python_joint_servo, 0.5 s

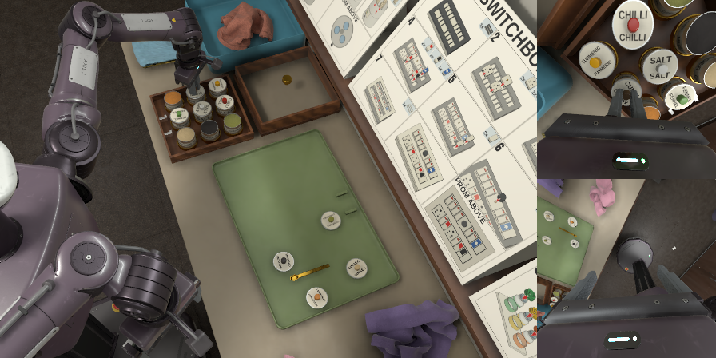R joints 169 23 -120 114 -68 67 -157, 335 -84 490, 0 0 -100, -48 -88 0, 110. L joints 65 105 -105 69 -55 19 42, 170 720 67, 0 0 -100, -29 -96 0, 14. Torso joints 794. Base. Camera 503 -262 1327, -5 48 -87, 99 12 1
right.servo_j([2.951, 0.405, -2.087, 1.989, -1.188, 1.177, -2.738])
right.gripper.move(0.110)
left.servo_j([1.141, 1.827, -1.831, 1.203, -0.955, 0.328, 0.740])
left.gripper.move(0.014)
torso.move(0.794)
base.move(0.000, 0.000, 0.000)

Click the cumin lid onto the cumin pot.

right.servo_j([2.959, 0.413, -2.090, 1.993, -1.193, 1.180, -2.745])
left.servo_j([1.135, 1.855, -1.788, 1.234, -0.995, 0.310, 0.727])
left.gripper.move(0.000)
